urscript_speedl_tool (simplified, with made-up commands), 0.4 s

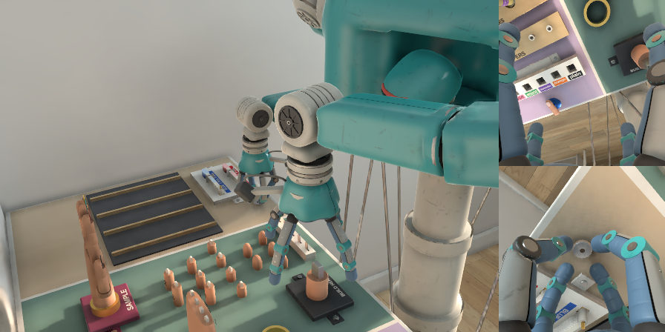R -5 643 1050, 1 100 -1, -93 1 -36, 27, tips 0 -20 123, 21 0 123, 0 20 123, -20 0 124. L 67 455 584, 0 100 0, -72 0 69, 126, tips 0 73 123, 73 0 123, 0 -73 123, -73 0 123. Base. Camera 666, -2 47 88, 100 4 0

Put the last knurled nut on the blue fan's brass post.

right: speedl(in_tool([-0.001, 0.001, 0.019, 0.00, 0.00, 0.00]), a=5)
right: rq_move(199)
right: set_thumb([0.000, 0.000, 0.000])
right: set_index([0.000, 0.000, 0.000])
right: set_middle([0.000, 0.000, 0.000])
right: set_ring([0.000, 0.000, 0.000])
left: speedl(in_tool([0.000, 0.000, 0.000, 0.00, 0.00, 0.00]), a=5)
left: rq_move(0)
left: set_thumb([0.000, 0.000, 0.000])
left: set_index([0.000, 0.000, 0.000])
left: set_middle([0.000, 0.000, 0.000])
left: set_ring([0.000, 0.000, 0.000])
set_base([0.000, 0.000, 0.000])
